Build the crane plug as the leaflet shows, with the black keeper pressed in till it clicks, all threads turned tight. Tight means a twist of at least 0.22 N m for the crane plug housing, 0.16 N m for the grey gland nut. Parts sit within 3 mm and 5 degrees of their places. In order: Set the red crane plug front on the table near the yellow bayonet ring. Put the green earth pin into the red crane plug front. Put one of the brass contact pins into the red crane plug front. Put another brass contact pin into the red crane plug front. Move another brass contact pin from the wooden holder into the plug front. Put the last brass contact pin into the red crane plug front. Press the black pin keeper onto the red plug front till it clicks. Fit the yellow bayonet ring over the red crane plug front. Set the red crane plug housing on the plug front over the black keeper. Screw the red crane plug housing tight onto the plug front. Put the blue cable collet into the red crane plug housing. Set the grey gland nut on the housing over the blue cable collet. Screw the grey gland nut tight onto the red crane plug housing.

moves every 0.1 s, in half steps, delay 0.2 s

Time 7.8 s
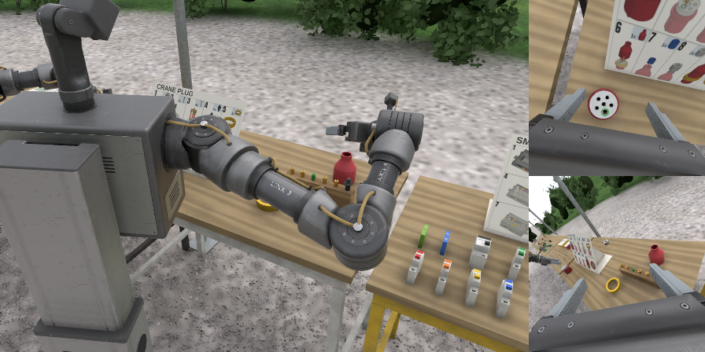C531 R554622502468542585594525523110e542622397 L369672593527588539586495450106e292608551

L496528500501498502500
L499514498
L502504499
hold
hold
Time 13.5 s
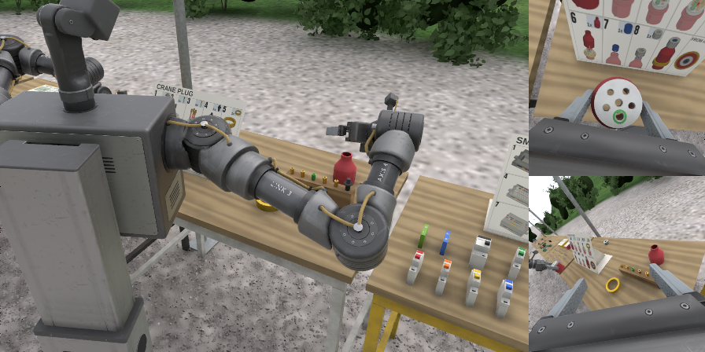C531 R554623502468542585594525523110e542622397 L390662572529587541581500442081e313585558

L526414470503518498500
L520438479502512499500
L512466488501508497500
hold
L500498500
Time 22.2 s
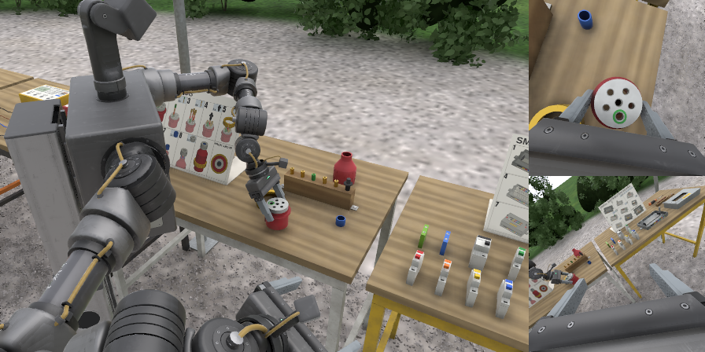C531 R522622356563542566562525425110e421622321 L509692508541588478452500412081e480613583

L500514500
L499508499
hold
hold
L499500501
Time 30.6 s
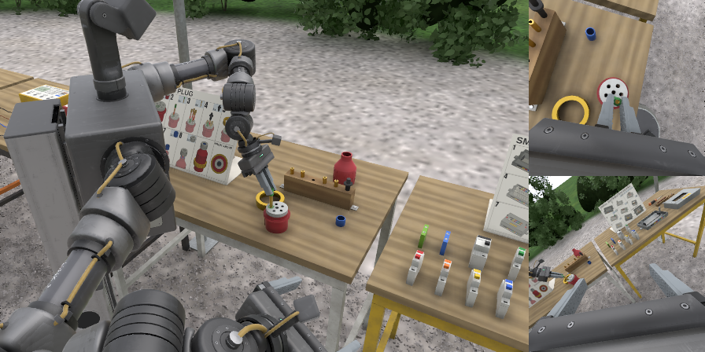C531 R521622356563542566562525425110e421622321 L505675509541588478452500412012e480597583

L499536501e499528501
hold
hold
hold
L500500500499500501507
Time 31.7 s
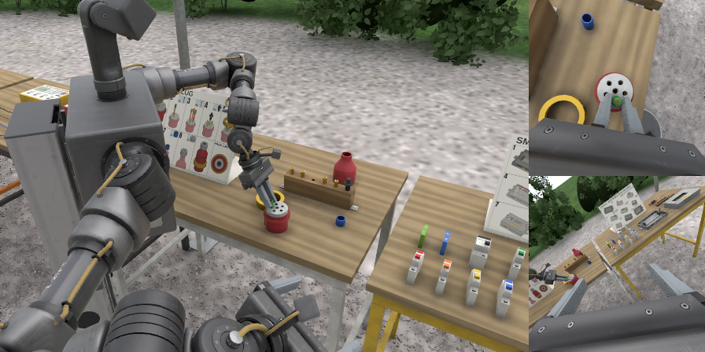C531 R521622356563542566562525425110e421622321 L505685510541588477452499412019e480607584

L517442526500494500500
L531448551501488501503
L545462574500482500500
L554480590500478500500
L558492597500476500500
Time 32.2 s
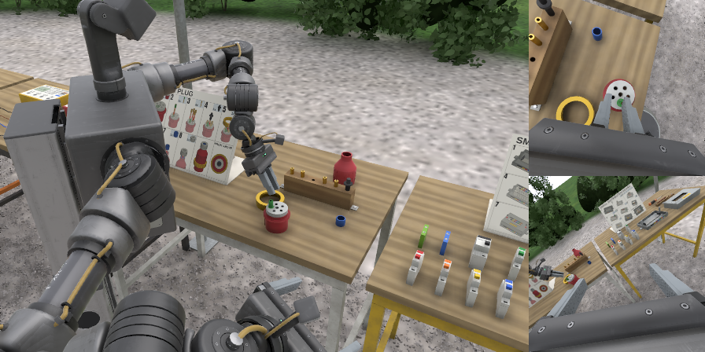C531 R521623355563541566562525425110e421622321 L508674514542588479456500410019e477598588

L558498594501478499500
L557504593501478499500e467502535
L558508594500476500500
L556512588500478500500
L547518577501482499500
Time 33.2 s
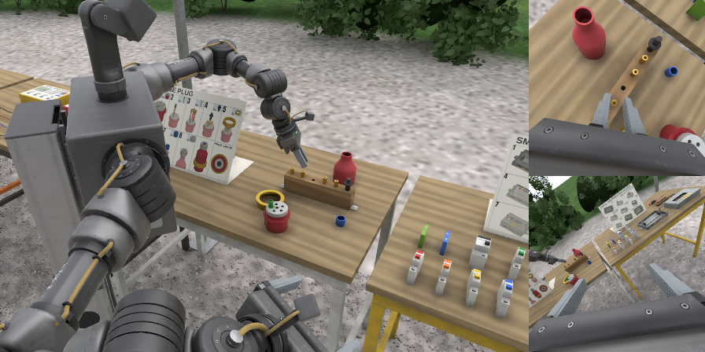C531 R522622356563542566562525425110e421622321 L533678555546588495489500401022e463602605

hold
L500500500
hold
L500502500
L500512500
L500522500
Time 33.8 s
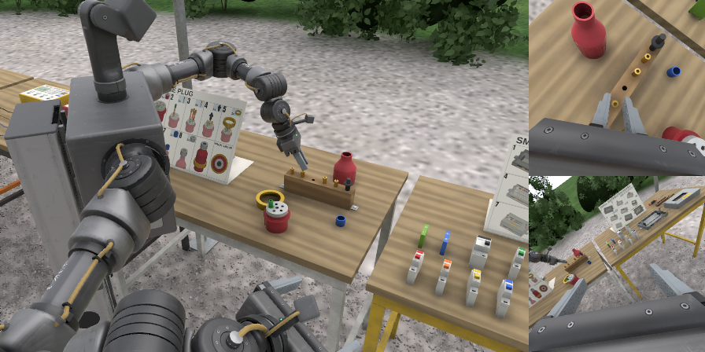C531 R522622356563542566562525425110e421622321 L533679556547588494489500401022e463604605

L500526500
L500522500
L500514500
hold
hold
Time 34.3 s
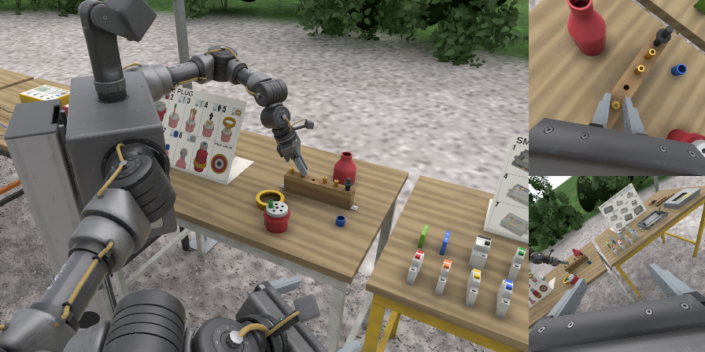C531 R522622356563542566562525425110e421622321 L534685556547588494489500401022e463607605

L499500501500500500487
hold
hold
L500500500
hold
hold
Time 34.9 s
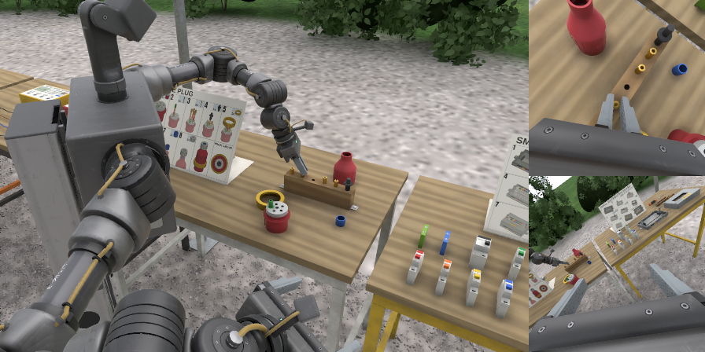C531 R521622356563542566562525425110e421622321 L533685556547588495489500401012e463608605

L500476500
L500450500
L500428500
L499420499
L499416496e499434493
L493420487501498501500e503438489
L481436460e513450479
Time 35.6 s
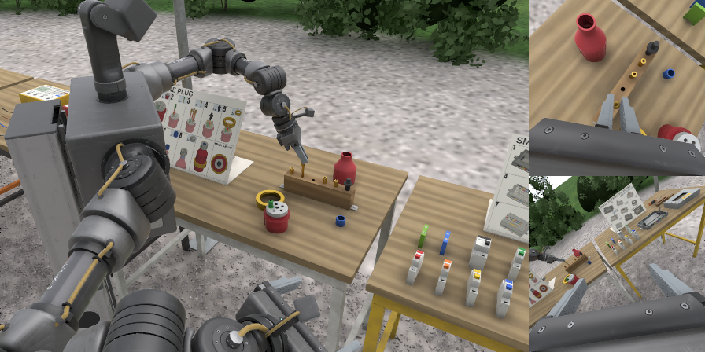C531 R522622356563542566562525425110e421622321 L533672556547588494489499401012e462599605

L465456433500498500500e523454466
L454472416500498500500e530444451
L453480412500498500500e533440442
L450488409500498500500e536434428
L451496410499496501500e539444420
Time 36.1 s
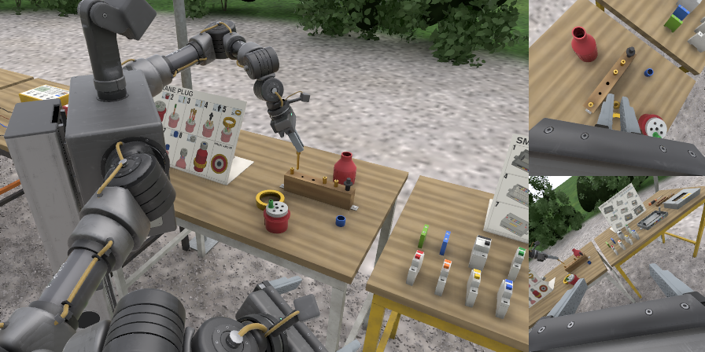C531 R522622356563542566562525425110e421622321 L527657543547588496491500400012e466584598

L451500410e538446407
L453502415501498501500e535446401
L461504432501498501500e528464417
L474508453e520486444
L486510477
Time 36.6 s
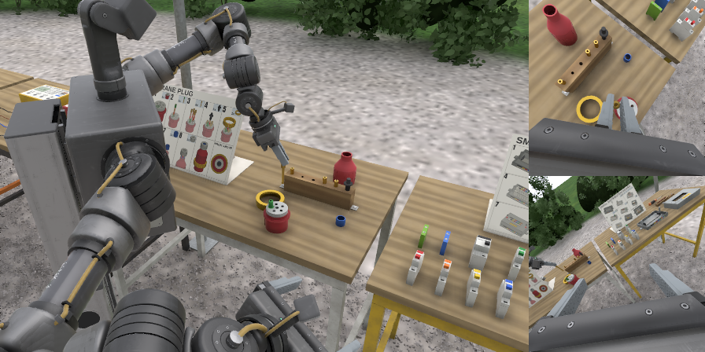C531 R522622356563542566562525425110e421622321 L514656519547588497493500400012e476569576

L496510496
L500508503
L501504501
L500502500
hold
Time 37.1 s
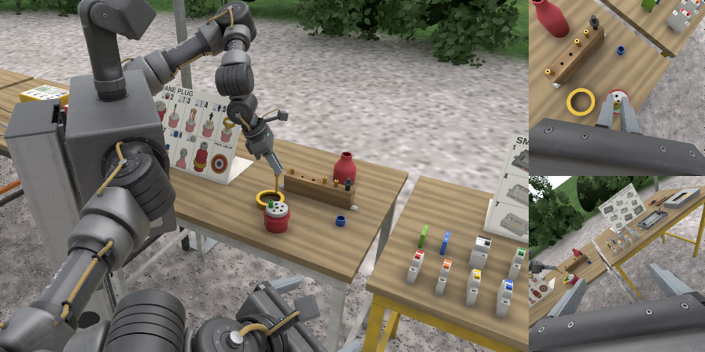C531 R522622356563542566562525425110e421622322 L510658513547588497494500400012e479568568

hold
hold
L499514501499500499500
L497528500
L499542499
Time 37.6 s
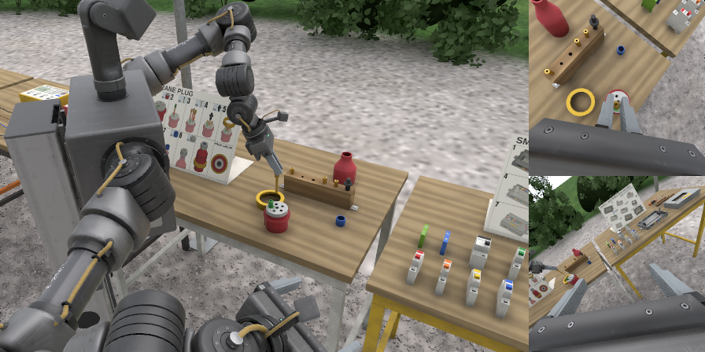C531 R522622356563542566562525425110e421622321 L510658513547588497494500400012e479568568

L500546500
L500540500
L499534501
L499540501
L500552500
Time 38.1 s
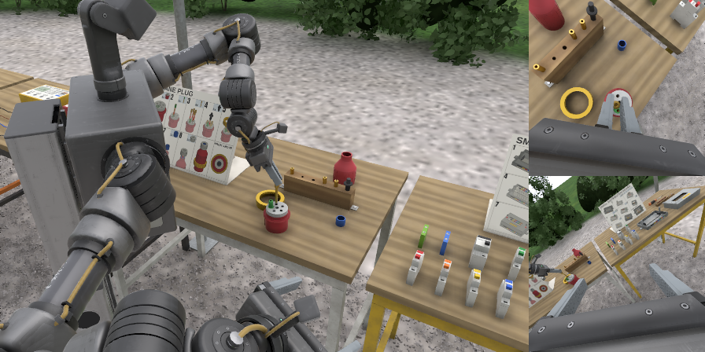C531 R522622356563542566562525425110e421622321 L510668513547588497494500400012e483577567

L500560500e516552493
L500556500e513548493
L500536500e507532499
Le501510501
L499500501
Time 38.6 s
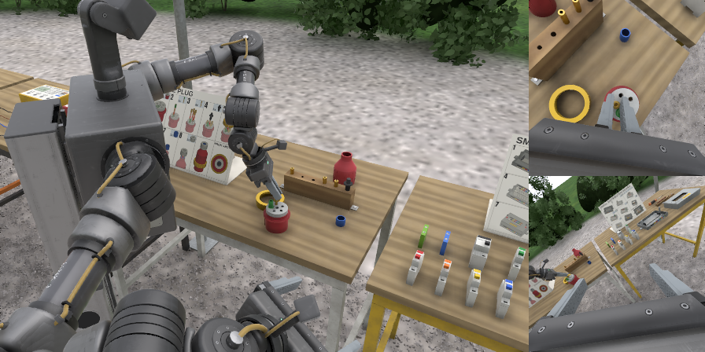C531 R522622356563542566562525425110e421621322 L510681513547588497494500400012e487589566

hold
L500500500500500500510
L500500500500500500507
hold
hold
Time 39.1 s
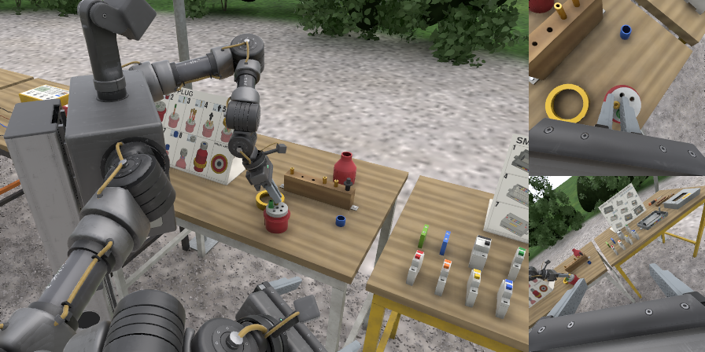C531 R522622356563542566562525425110e421622321 L510683513547588497494500400012e487590566

L500496503
L501474507
L505452517
L514452551
L523466584500500503503
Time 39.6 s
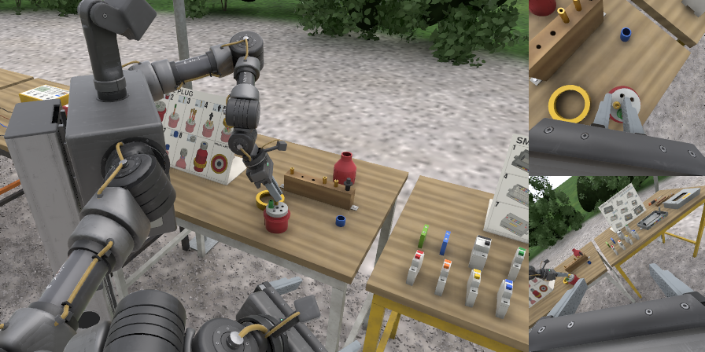C531 R522622356563542566562525425110e421622321 L511680514547588497494500400019e486588567

L530482605
L534490612500500503500
L533498611500500503500e431510595
L531500609
L531504604501500501500
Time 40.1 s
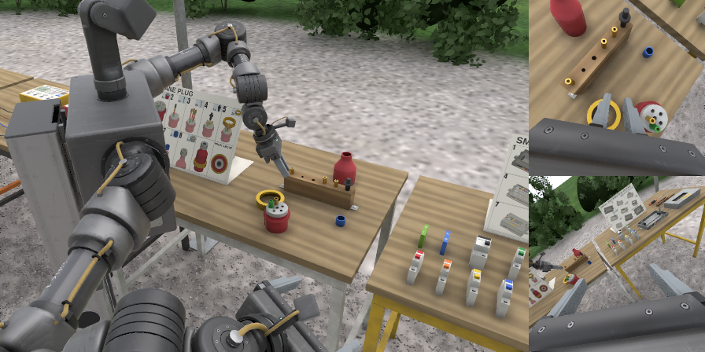C531 R522622356563542566562525425110e421622321 L518673538545589497494500400022e473585590

L527512594500500503500
L518524564
L510532533
L503526509
L501512499
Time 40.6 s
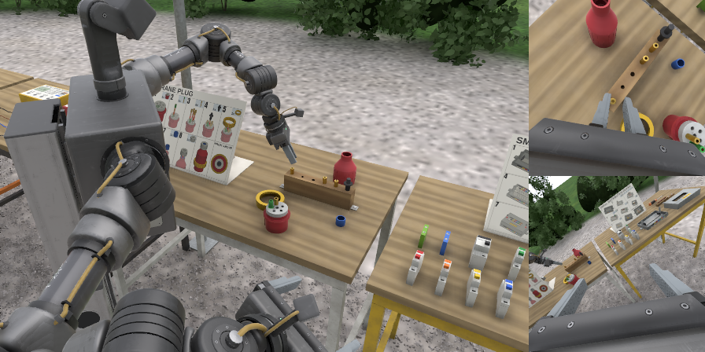C531 R521622356563542566562525425110e421622322 L524677560544590497494499400022e459590607

L500504497
hold
L499502501
hold
L500502500
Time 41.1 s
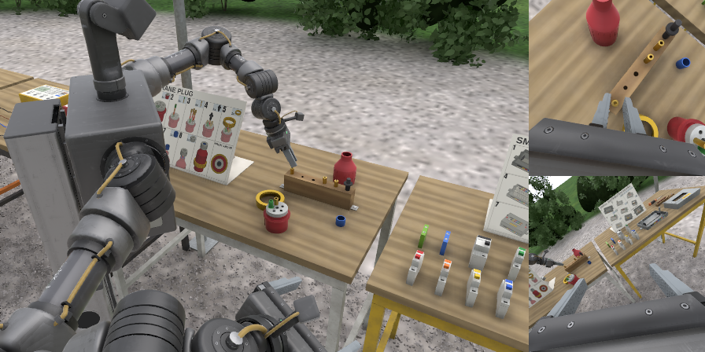C531 R521622356563542566562525425110e421622321 L524679561544590497494500400022e459593607

L499514499
L499530499
L499536501
L500532503
L499518501e503502497
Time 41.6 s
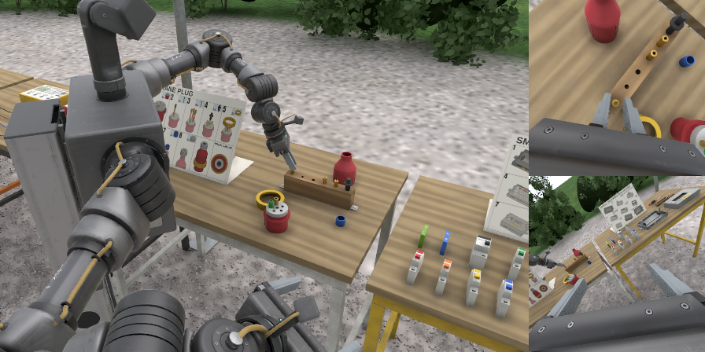C531 R521622356563542566562525425110e421622322 L524684561544590497494500400022e459596607

Le504494496
hold
L500498500500500500487
hold
hold
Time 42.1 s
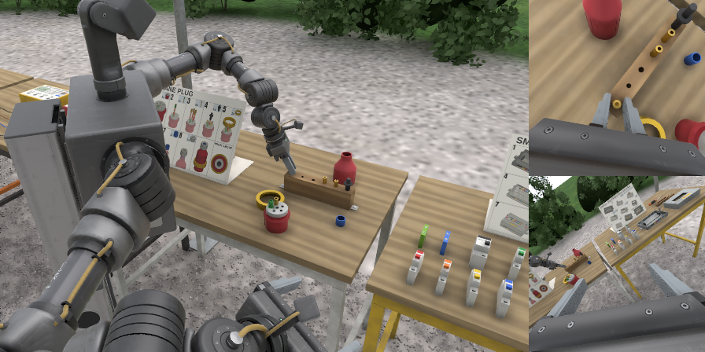C531 R521622355563542566562525425110e421622321 L524687561544590497494500400022e460597607

L500500500
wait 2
L500478500
L500452500
L500430500
L500420497
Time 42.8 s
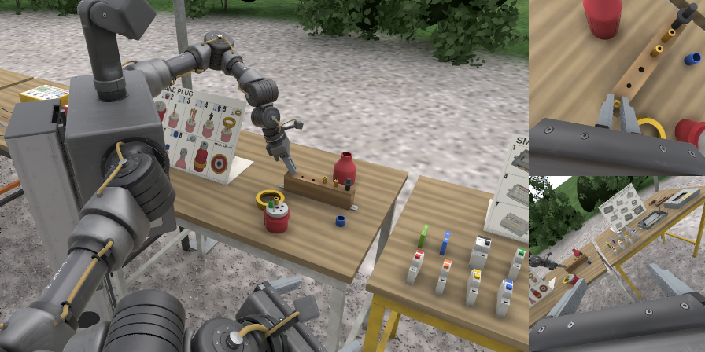C531 R522622356563542566562525425110e421622321 L524686561544590497494500400012e460596607

L497420486501502501500
L495428469500506500500
L489446440500514500500
L484466415500522500500
L481478401500526500500e537472452
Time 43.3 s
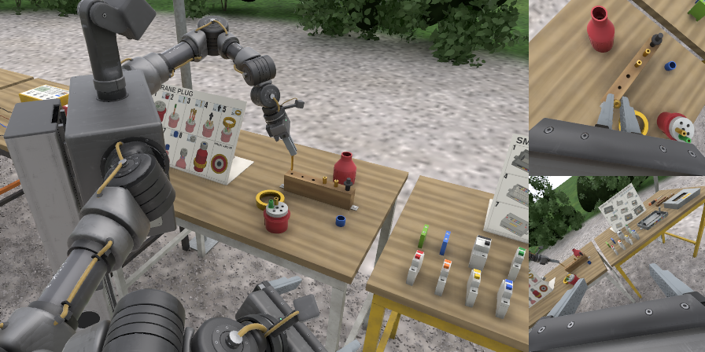C531 R521622356563542566562525425110e421622321 L524666558544590496492500400012e458584606

L481482398500526500500
L480484397500526500500
L478488398500526500500
L478490401499524501500
L480494405499524501500
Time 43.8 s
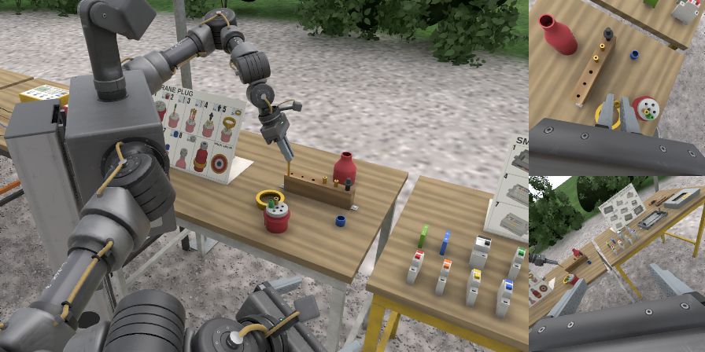C531 R522622356563542566562525425110e421622321 L519659532542590487470500404012e467577594

L485498425500520500500
L488504448500514500500
L495506474
L499508493e504500493
L499508501
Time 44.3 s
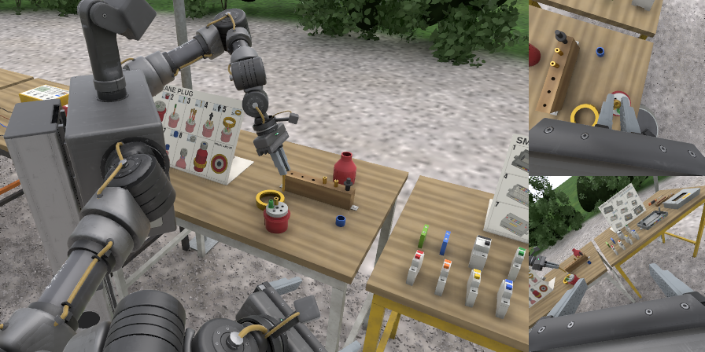C531 R522623355563542566562525425110e421622322 L514658511538590480453500412012e476575581

L499504501
hold
hold
L499516501
L499532501
L499544501
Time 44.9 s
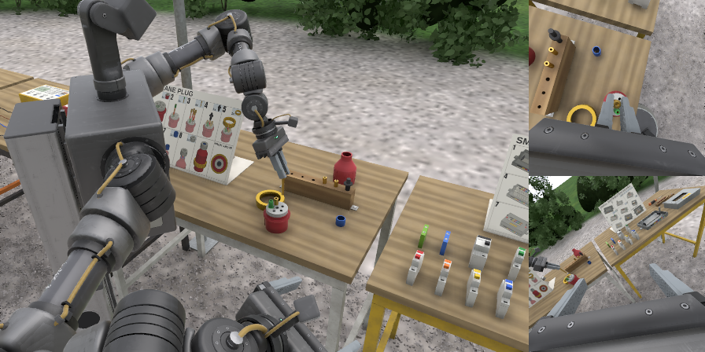C531 R522622356563542566562525425110e421622321 L514660510538590479452500412012e476575580

L501544501
L500540500
L500534500
L500540500
L500552500
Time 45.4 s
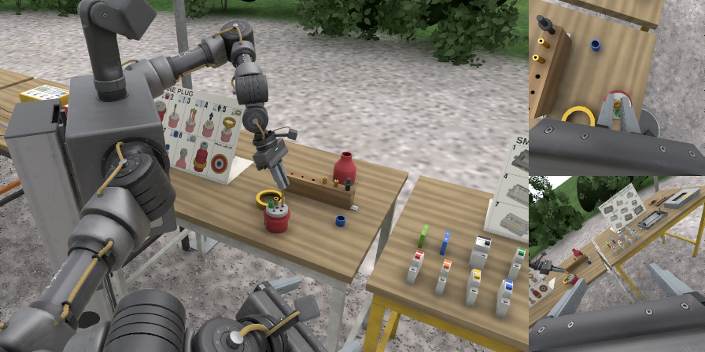C531 R522622356563542566562525425110e421622321 L514670510538590479453500412012e479584580

L499560501
L499556501e509544497
L500534500e504524499
hold
hold
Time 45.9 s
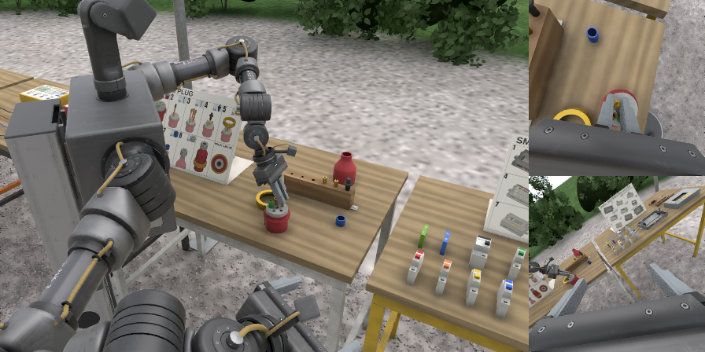C531 R522622356563542566562525425110e421622321 L514684510538590479452500412012e482595580

hold
L500500500500500500510
L500500500500500500506
hold
hold
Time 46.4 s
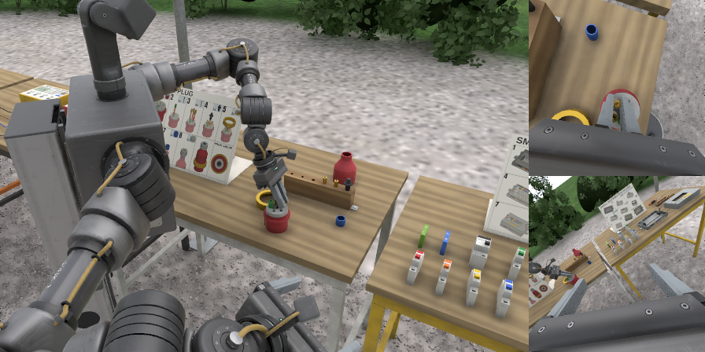C531 R522622356563542566562525425110e421622322 L514685510538590479453500412012e482596580

L499496501
L499476501
L504454504
L520442517499496499500
L536446537499490499503
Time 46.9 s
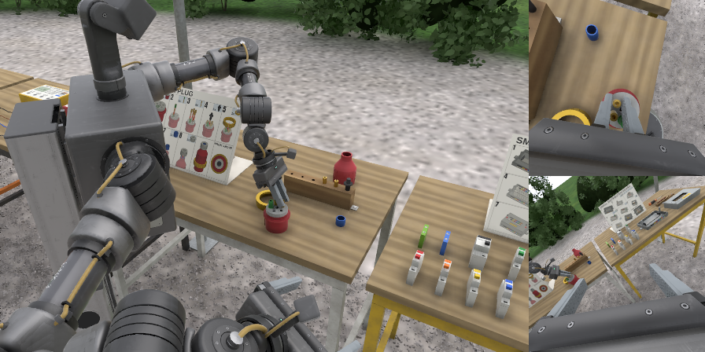C531 R522622356563542566562525425110e421622322 L514683510538590479453500412018e481595580

L559462557500486497500
L571480570500484497500e478488529
L576492574499482499500
L576498574499482499500
L576504574500482497500
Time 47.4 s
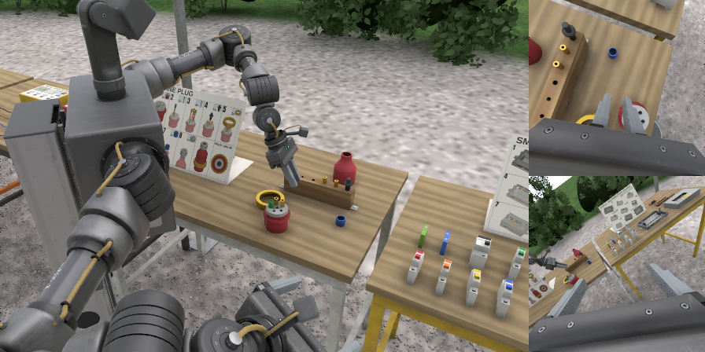C531 R521622356563542566562525425110e421622322 L525672521542589483461500408021e476587586

L574508573500482497500
L569512567500482497500
L560516561500484497500
L538526539501490499500
L518530519
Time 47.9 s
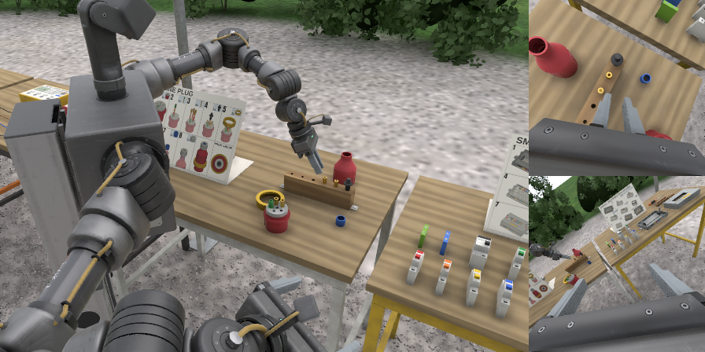C531 R521622356563542566562525425110e421621322 L545673540545589489477500403021e474591590

L504524504500498500500
L500514500
hold
L500502500
hold
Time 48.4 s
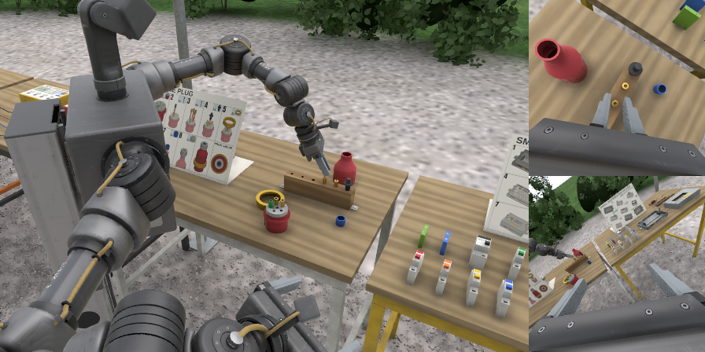C531 R522622356563542566562525425110e421621322 L551679546546589491481500402021e476596590

hold
L500514500
L500528500
L500534500e503516497
L499528501
L497516500
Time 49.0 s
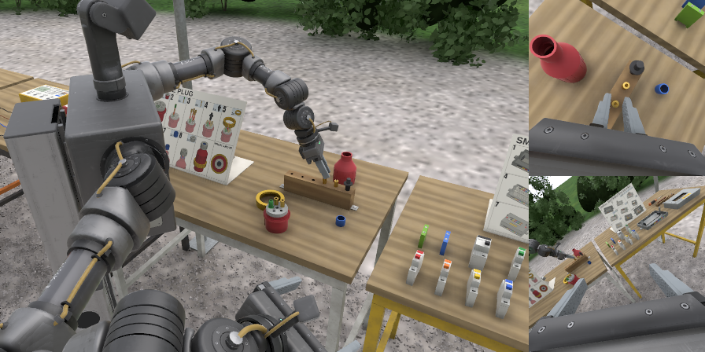C531 R521622356563542566562525425110e421621322 L551682545546588491481500402021e476598590

hold
hold
L500500500500500500488
hold
hold
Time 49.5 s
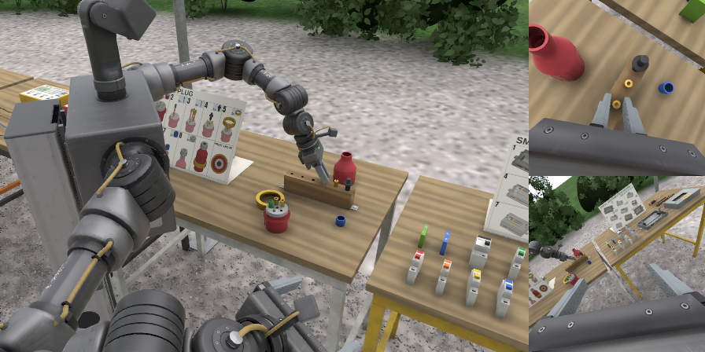C531 R521622356563542566562525425110e421622321 L550686545546588491481500402021e476600589

hold
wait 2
L500472500
L500442500
L500420500
L497412500500502500500
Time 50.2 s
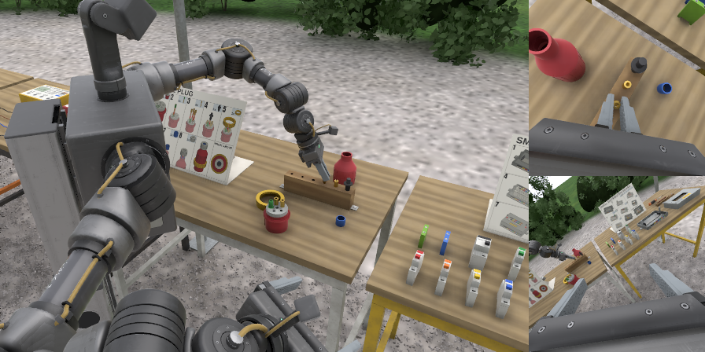C531 R522622356563542566562525425110e421622321 L551682545546588491481500402012e476599589

L489410489500506500500
L476420476500510500500
L452440451500520500500e483454505
L427464431500530500500e483466508
L417478419500538500500e487474504
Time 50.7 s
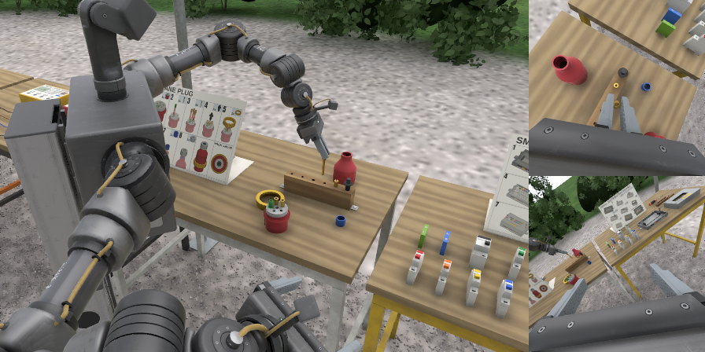C531 R522622356563542566562525425110e421622321 L547661542546588489476500403012e473585590

L415486416500538500500e494480497
L415492416499538501500e499486496
L413496414499538501500e504490490
L413500417499538501500e510492482
L416504420500536500500
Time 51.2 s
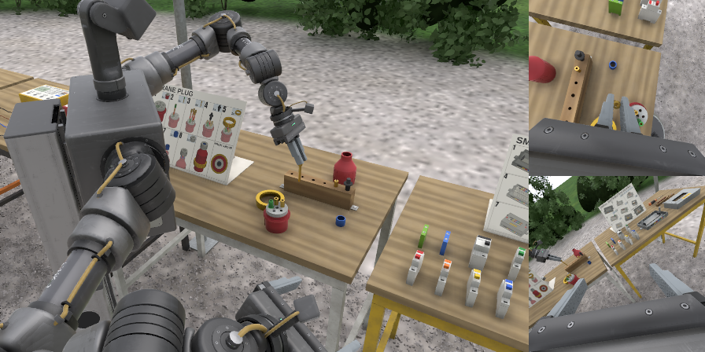C531 R522622356563542566562525425110e421622321 L525656521540588475446500416012e470578591

L433508434500530500500
L452510454499522501500
L476510479499512501500
L493510493
L499508499
